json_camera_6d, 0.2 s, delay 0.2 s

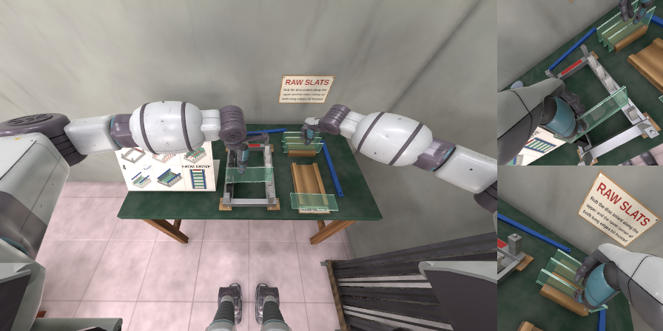R 296 -131 852, -1 59 81, 1 -81 59, 15, tips 21 40 153, 34 75 154, 9 76 154. L -28 15 696, 0 87 50, 0 50 -87, 0, tips 22 -48 153, 34 -69 155, 9 -66 154. Base. Head 0 54. Camera 728, 0 -58 -81
{"right": {"position": [0.296, -0.131, 0.852], "rotation": [-1.000, -0.012, 0.002, 0.011, -0.811, 0.585], "gripper": 0.015, "thumb": [0.021, 0.040, 0.153], "index": [0.034, 0.075, 0.154], "middle": [0.009, 0.076, 0.154]}, "left": {"position": [-0.028, 0.015, 0.696], "rotation": [1.000, 0.002, -0.002, -0.003, 0.497, -0.868], "gripper": 0.000, "thumb": [0.022, -0.048, 0.153], "index": [0.034, -0.069, 0.155], "middle": [0.009, -0.066, 0.154]}, "base": [0.000, 0.000, 0.000], "head": [0.002, 0.951]}

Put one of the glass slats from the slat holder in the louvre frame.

{"right": {"position": [0.296, -0.129, 0.858], "rotation": [-1.000, -0.019, 0.008, 0.020, -0.812, 0.584], "gripper": 0.017, "thumb": [0.021, 0.039, 0.153], "index": [0.034, 0.076, 0.154], "middle": [0.009, 0.077, 0.154]}, "left": {"position": [-0.027, 0.019, 0.698], "rotation": [0.999, 0.010, -0.051, -0.050, 0.490, -0.871], "gripper": 0.001, "thumb": [0.024, -0.070, 0.145], "index": [0.031, -0.057, 0.150], "middle": [0.008, -0.058, 0.150]}, "base": [0.000, 0.000, 0.000], "head": [0.002, 0.951]}
